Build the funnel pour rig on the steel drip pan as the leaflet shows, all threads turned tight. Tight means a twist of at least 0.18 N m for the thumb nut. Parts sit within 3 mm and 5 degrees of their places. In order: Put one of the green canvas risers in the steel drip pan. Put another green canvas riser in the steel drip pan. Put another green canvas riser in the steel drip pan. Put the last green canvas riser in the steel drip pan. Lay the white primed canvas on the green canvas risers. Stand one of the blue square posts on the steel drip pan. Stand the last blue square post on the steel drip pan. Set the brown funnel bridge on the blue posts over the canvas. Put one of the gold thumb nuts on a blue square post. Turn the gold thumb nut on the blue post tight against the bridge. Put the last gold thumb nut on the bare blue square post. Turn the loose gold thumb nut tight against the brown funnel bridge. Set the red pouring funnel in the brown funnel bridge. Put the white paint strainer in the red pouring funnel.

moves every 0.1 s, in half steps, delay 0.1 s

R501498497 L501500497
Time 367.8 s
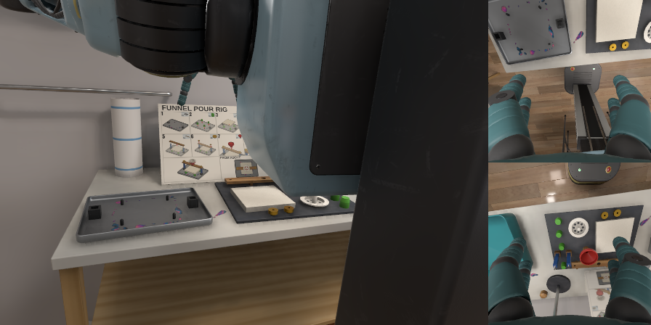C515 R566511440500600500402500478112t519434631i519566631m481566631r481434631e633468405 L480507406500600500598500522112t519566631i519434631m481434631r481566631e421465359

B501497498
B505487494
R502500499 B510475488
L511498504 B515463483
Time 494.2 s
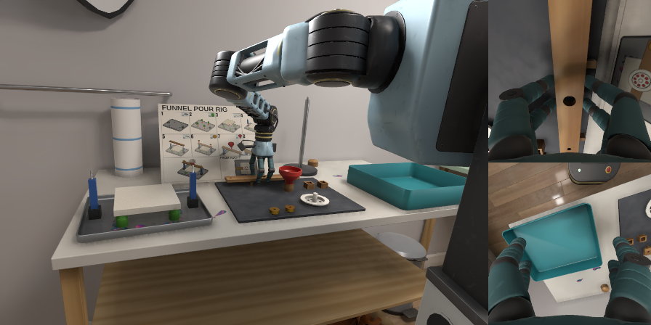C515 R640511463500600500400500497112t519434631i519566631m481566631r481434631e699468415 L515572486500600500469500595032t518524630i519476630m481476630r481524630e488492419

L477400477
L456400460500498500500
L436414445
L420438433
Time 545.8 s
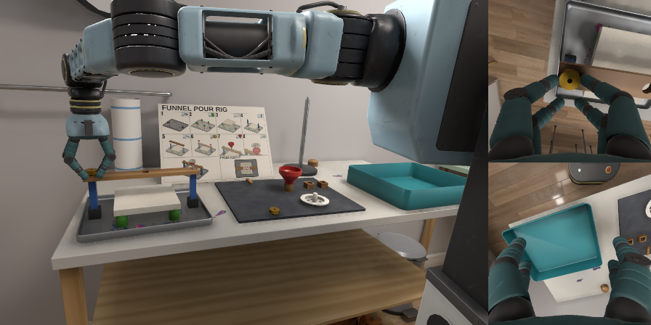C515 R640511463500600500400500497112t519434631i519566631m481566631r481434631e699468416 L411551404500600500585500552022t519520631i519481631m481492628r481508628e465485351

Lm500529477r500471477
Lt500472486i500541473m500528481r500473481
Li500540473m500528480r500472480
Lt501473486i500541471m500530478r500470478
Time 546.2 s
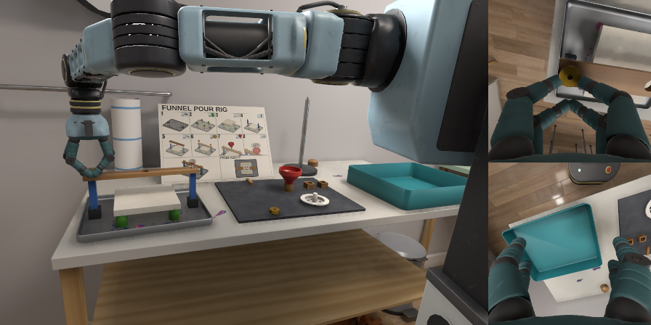C515 R640511462500600500400500497112t519434631i519566631m481566631r481434631e699468416 L412551404500600500585500552016t518516629i519484630m481495626r481505626e465485351

Lm500530477r500470477
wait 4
Lt500485494i500524489m500517490r500483490
L499498503502498499500t500501500i500501500m500499500r500500501
Lt500502500i500498500m500498500r500502500
L499498503t500504500i500496500m500496500r500504500
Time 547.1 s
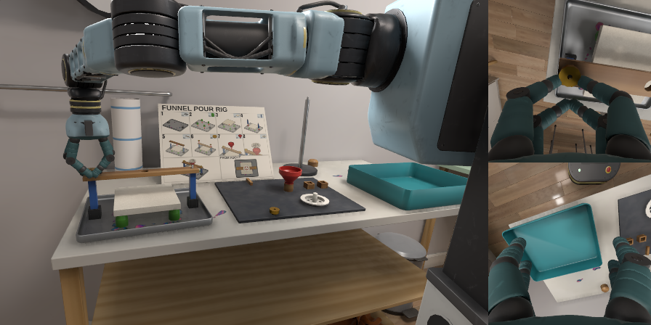C515 R640511463500600500400500497112t519434631i519566631m481566631r481434631e699468416 L411551404500600500585500553020t518518629i519482631m481494627r481506628e465485351

L502498504500498500500t500507500i500493499m500488501r500512501
L501498502t501509501i500492500m500485503r500515503
L502498499500496500500t501508501m500486503r500514503
Lt500501501i500498500m500490502r500510502
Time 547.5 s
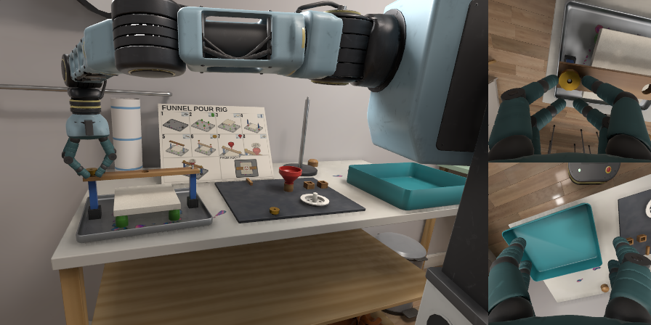C515 R640511463500600500400500497112t519434631i519566631m481566631r481434631e699468416 L411551405500600500584500554035t518526630i519475630m481482629r481518629e465485351

hold
Li500500501m500497501
L502498499m500498501r500502501
hold
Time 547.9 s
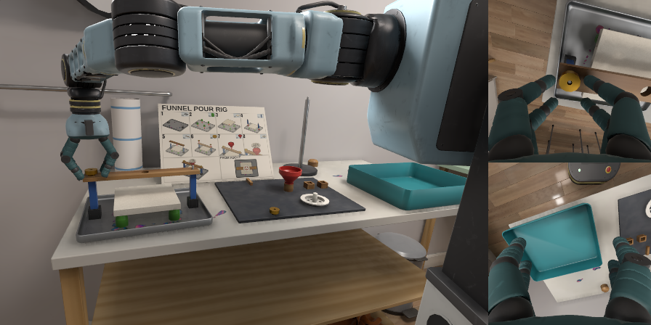C515 R640511463500600500400500497112t519434631i519566631m481566631r481434631e699468416 L411551405500600500584500555036t518526631i519473631m481474631r481525631e465485351

hold
L503498497501502502500e501510497
L504498494501506502500e501506493
Le502506495
hold
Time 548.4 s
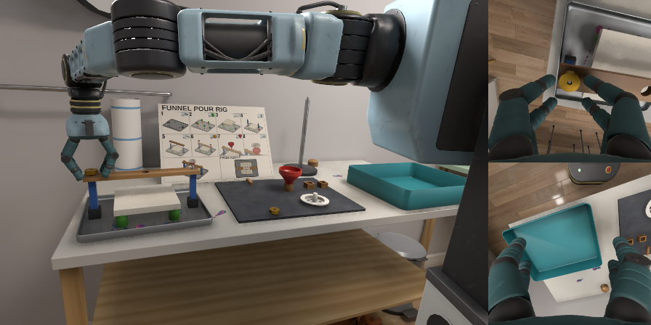C515 R640511463500600500400500497112t519434631i519566631m481566631r481434631e699468416 L411551404500600500585500553036t518526631i519473632m481474631r481526631e465486350

hold
hold
hold
Lt500489501i500512500m500512500r500488500
hold
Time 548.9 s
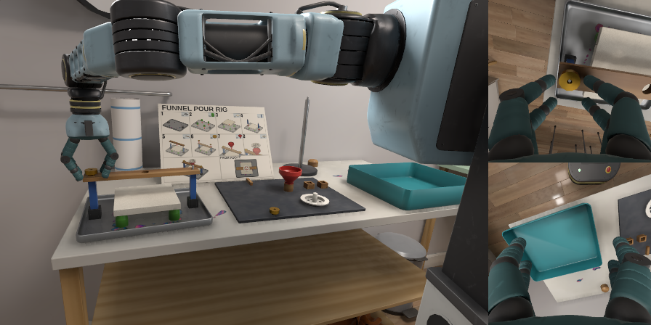C515 R640511463500600500400500497112t519434631i519566631m481566631r481434631e699468416 L411551404500600500585500552036t518526631i519474632m481474631r481526631e465486350

Lt500497499i500507498m500506498r500494498
Lt500488494i500521491m500518492r500481491
Lt500477488i500536479m500531481r500468481
Lt500470484i500543471m500537474r500463474
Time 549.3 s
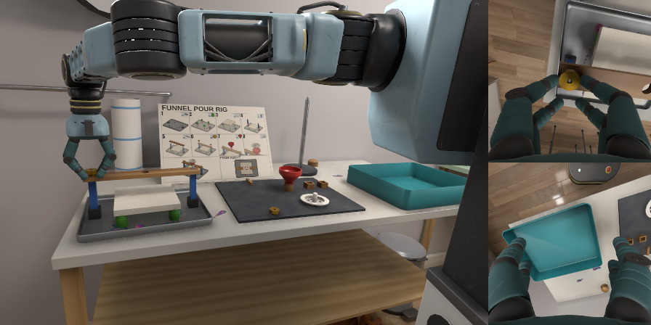C515 R640511463500600500400500497112t519434631i519566631m481566631r481434631e699468416 L411551404500600500585500553022t518519630i519481631m481490628r481509627e465486350

Lm500527480r500473480
Lt501475488i500538478m500523486r500478486
Lt501477490i500534480m500522487r500479487
Lt501475488i500537476m500525483r500475483
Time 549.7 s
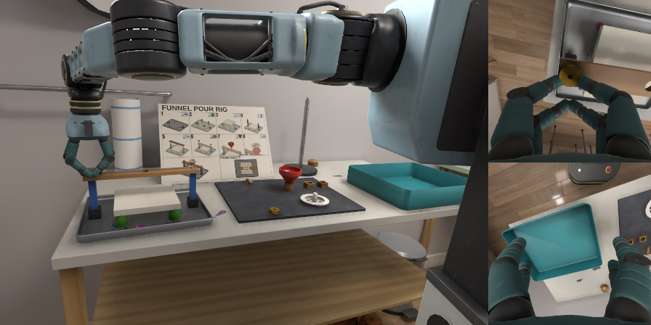C515 R640511462500600500400500497112t519434631i519566631m481566631r481434631e699468416 L412551404500600500585500553016t518517629i519484630m481495626r481505626e465486350

Lt500472485i500540471m500529478r500472478
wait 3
Lt501485494i500523489m500516491r500484491
L499496503500498500500t501500500i500501500m500499500r500499500
Lt500502500i500498500m500498500r500502500
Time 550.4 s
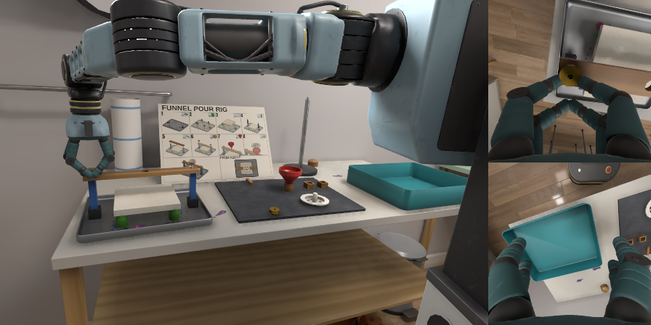C515 R640511463500600500400500497112t519434631i519566631m481566631r481434631e699468416 L412551404500600500585500553017t518517629i519484630m481495626r481505626e465486351

L500496504t500504500i500496500m500496500r500504500
L500498504502498499500t500507500i500493499m500489501r500512501
L501498502t500509501i500492500m500486503r500515503
L502498499500496500500i500493500m500486503r500514503
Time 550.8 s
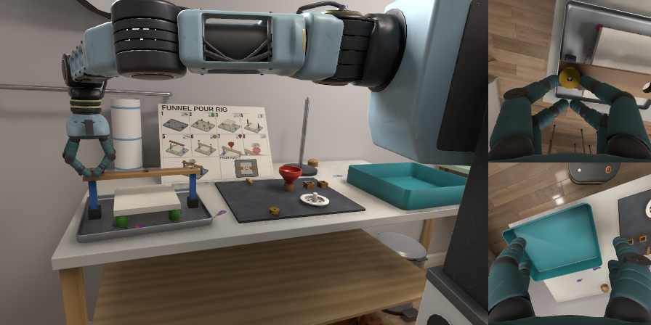C515 R640511463500600500400500497112t519434631i519566631m481566631r481434631e699468416 L411551405500600500584500554029t518523630i519478630m481487627r481512627e465486351

Lt500501501i500497501m500490503r500510503
L503496497501498502500r500506502
Lr500504501
L502498499i500501500m500498501
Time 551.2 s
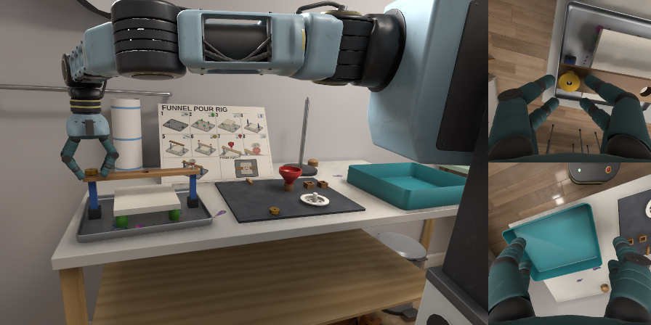C515 R640511463500600500400500497112t519434631i519566631m481566631r481434631e699468416 L411550405500600500584500555037t518526631i519473631m481476631r481524631e465486351

hold
Lm500499500
hold
L502498495500504500500
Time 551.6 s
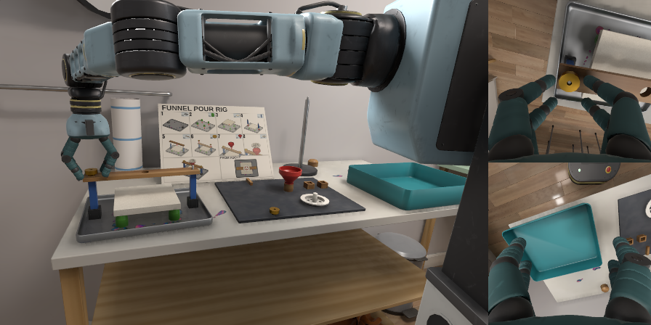C515 R640511463500600500400500497112t519434631i519566631m481566631r481434631e699468416 L411551405500600500584500555036t518526631i519474631m481474631r481526631e465486351

L503498492500506500500
hold
hold
hold
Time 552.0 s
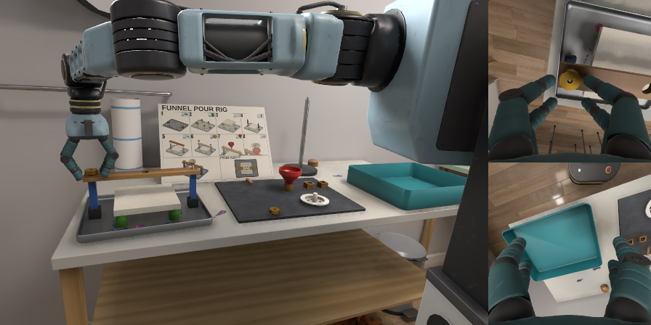C515 R640511463500600500400500497112t519434631i519566631m481566631r481434631e699468416 L411551404500600500585500553036t518526631i519474631m481474631r481526631e465486350

Lt501494500i500506500m500506500r500495500
Lt501489500i500512500m500511500r500489500
Lt500497499i500505499m500506499r500495499
Lt500488495i500519492m500520492r500481493
Lt500477489i500534481m500532482r500468483
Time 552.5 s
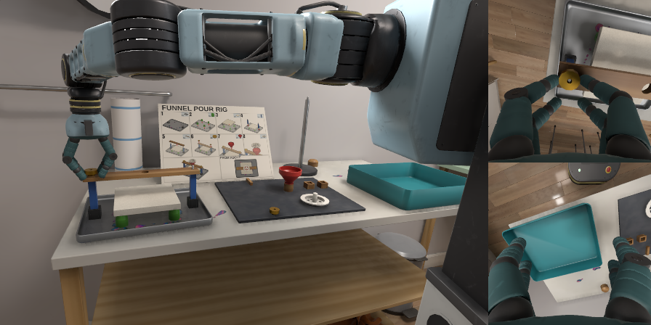C515 R640511463500600500400500497112t519434631i519566631m481566631r481434631e699468416 L411551404500600500585500553025t519521631i519479631m481482631r481518630e465486350

Lt500470484i500542472m500538473r500462474
Lt500474487i500538477m500523484r500476484
Lt500478491i500533483m500518490r500482490
Lt500486495i500523490m500510496r500490495
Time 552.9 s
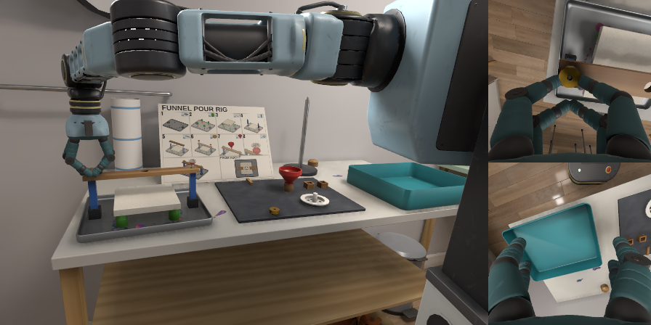C515 R640511463500600500400500497112t519434631i519566631m481566631r481434631e699468416 L411551404500600500585500553016t518516629i519484629m481495625r481505625e465486350

Lt500484494i500525488m500513494r500487494
Lt500480492i500530484m500517490r500482490
Lt500477489i500534480m500521486r500478486
Lt501475487i500537476m500524482r500475482
Lt501473485i500541472m500527479r500472479
hold
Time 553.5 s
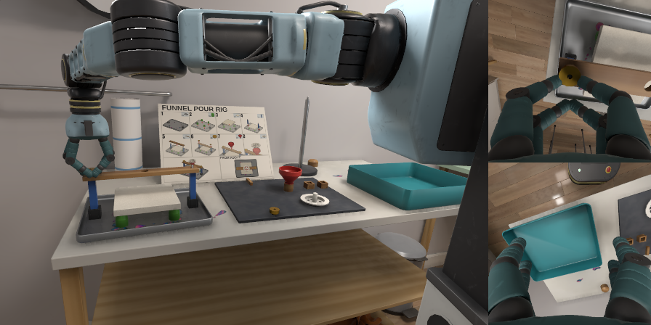C515 R640511463500600500400500497112t519434631i519566631m481566631r481434631e699468416 L412551404500600500585500553016t519516629i519484630m481496626r481505626e465486350

Li500540472
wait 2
L498496501500518500500
L496496500500536500500
L493496499502548499500
L492496501503550501500
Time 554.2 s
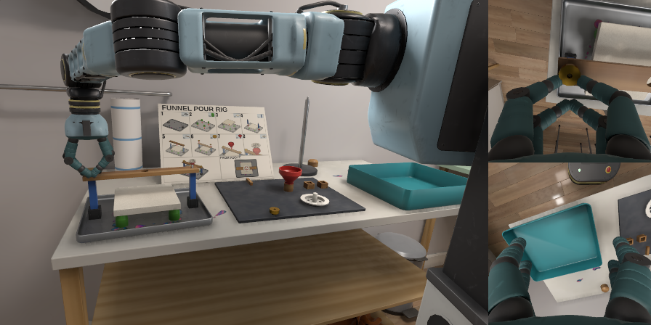C515 R640511462500600500400500497112t519434631i519566631m481566631r481434631e699468416 L411551403500600499591500541015t519515629i519484630m481496626r481505626e465486351

L495498502503536501500
hold
hold
hold
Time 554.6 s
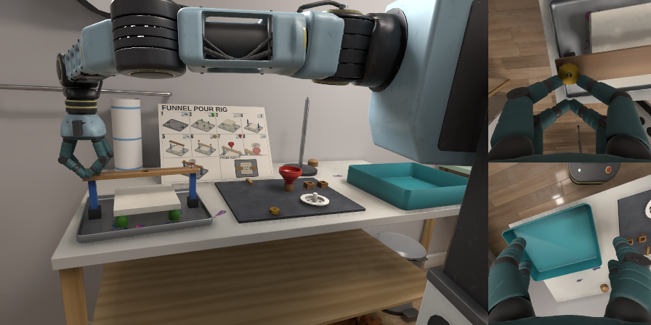C515 R640511462500600500400500497112t519434631i519566631m481566631r481434631e699468416 L410551403500600500597500524015t519515629i519485630m481496626r481505626e465486351

hold
L501496506500496500500t500486494i500523489m500515491r500485491
L501496508500490500500t500501500i500499500m500499500r500499500
L503498507501488502500t500502500i500498500m500498500r500502500
L503498507501486502500t500503500i500496500m500496500r500504500
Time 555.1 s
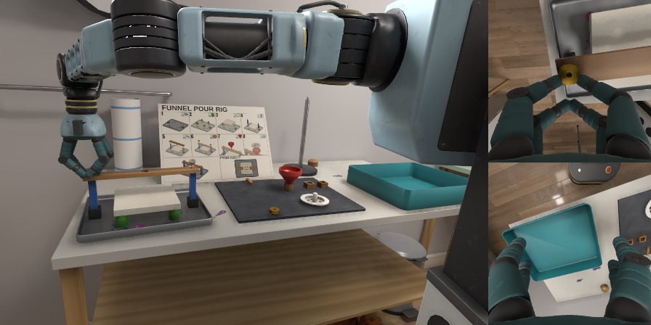C515 R640511462500600500400500497112t519434631i519566631m481566631r481434631e699468416 L410551403500600499596500528019t519517629i519483630m481494626r481506627e465485351

L504498505501482502500t500507501i500494500m500489502r500512502
L504498505500476500500t499509501i500493500m500486503r500514503
L505498502502474499500t499508502i500493501m500486504r500514504
L504496500502474499500t499502501i500497501m500490503r500510503
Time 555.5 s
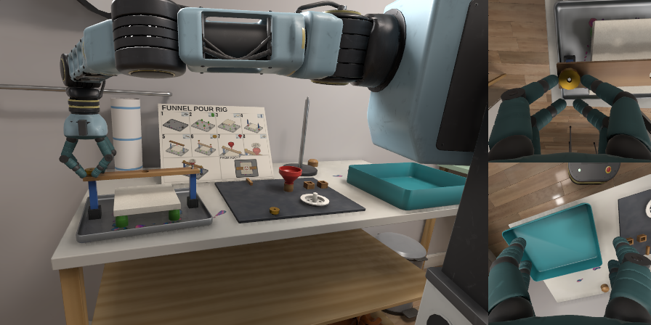C515 R640511463500600500400500497112t519434631i519566631m481566631r481434631e699468416 L410551405500600500592500539034t519525630i519476630m481483628r481517629e465485352

L504498498500482500500m500494502
L504498498m500496501
Lr500502500
hold
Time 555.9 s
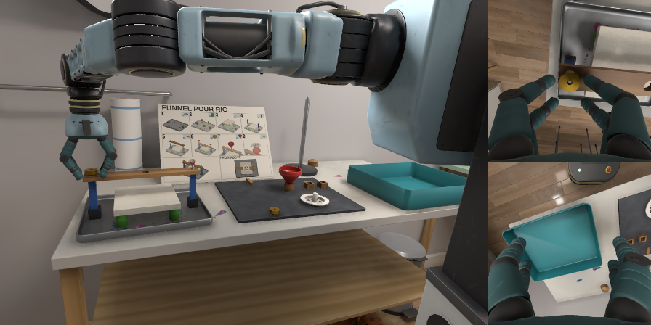C515 R640511463500600500400500497112t519434631i519566631m481566631r481434631e699468416 L411551405500600500588500548036t518526631i519473631m481475631r481525631e465485351

hold
L503498497
L504498494500498500500
hold
hold
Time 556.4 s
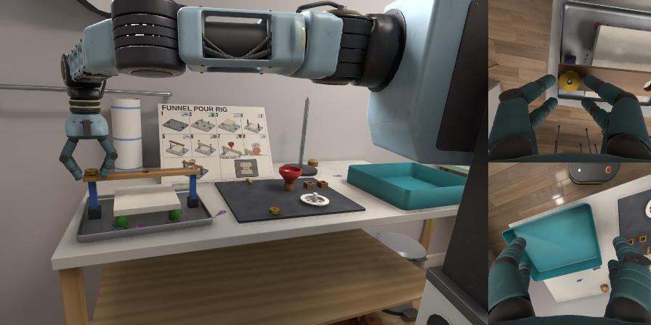C515 R640511463500600500400500497112t519434631i519566631m481566631r481434631e699468416 L411551404500600500587500549036t518526631i519473631m481475631r481526631e465485351

hold
Lt500494500i500507500m500505500r500494500
Lt500496500i500505499m500504500r500496500
Lt500487496i500520493m500520494r500480494
Lt500495500i500505500m500504500r500495500
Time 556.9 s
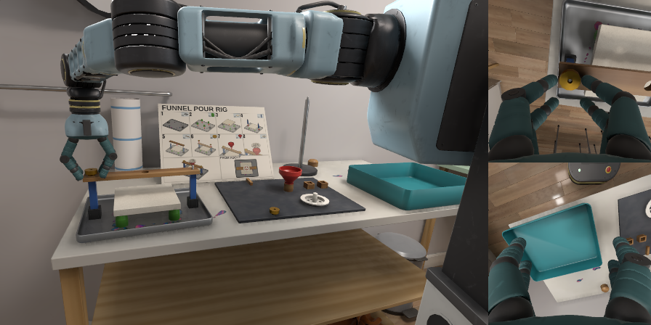C515 R640511463500600500400500497112t519434631i519566631m481566631r481434631e699468416 L411551404500600500587500549027t518522631i519478631m481478631r481522631e465485351

Lt500501501i500498501m500503501r500497501
Lt500498500i500503500m500500501r500500501
Lt500486494i500523490m500519491r500481491
Lt500474487i500539477m500535478r500466478
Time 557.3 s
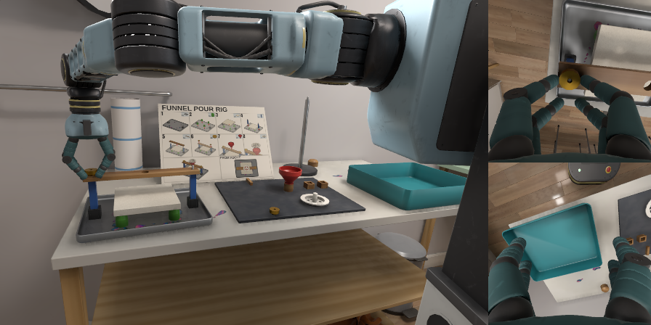C515 R640511463500600500400500497112t519434631i519566631m481566631r481434631e699468416 L411550404500600500587500549025t518520631i519480631m481485630r481514630e465485351

Lt500471484i500543471m500536473r500464473
Lt500474486i500539475m500526481r500474481
Lt501473487i500538475m500528480r500472480
Lt501473486i500539473m500529478r500471478
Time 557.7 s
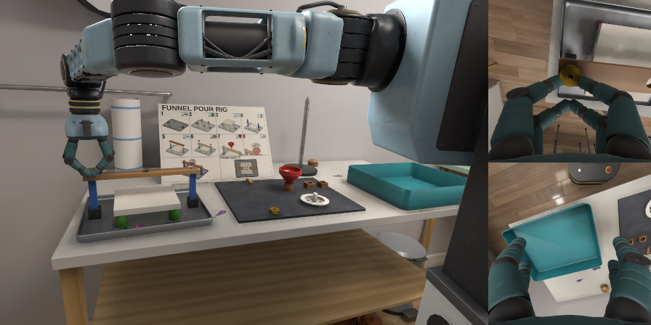C515 R640511462500600500400500497112t519434631i519566631m481566631r481434631e699468416 L411551404500600499587500549015t518516629i519485629m481495626r481505626e465485351

hold
L499496503503500501500
hold
hold
L498496501500518500500e501506502
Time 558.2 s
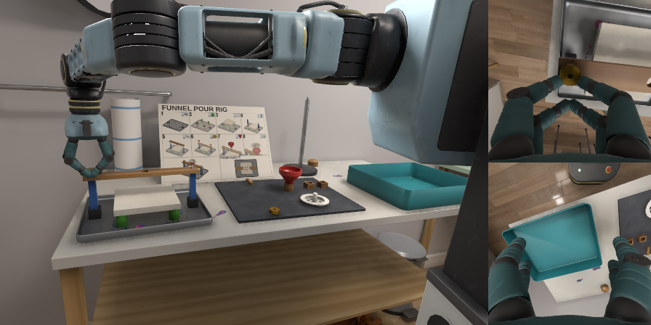C515 R640511462500600500400500497112t519434631i519566631m481566631r481434631e699468416 L411551404500600500587500549015t518516629i519485629m481495626r481505626e465485351

L496496500500536500500
L494496501500548500500
L492496501503548501500
L495496502503534501500
